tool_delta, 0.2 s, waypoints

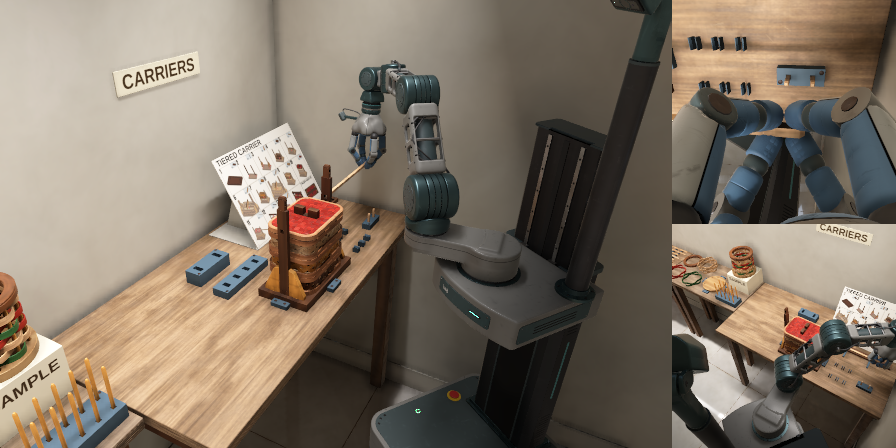R 108 627 1532, -6 99 -11, 95 9 30, 10, tips 0 -14 156, 14 0 156, 0 15 156, -15 0 157. Base. Camera 1646, 1 49 87, 100 -2 0

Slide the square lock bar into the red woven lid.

R496495501500500500490t500516491i477500486m499476485r525500484
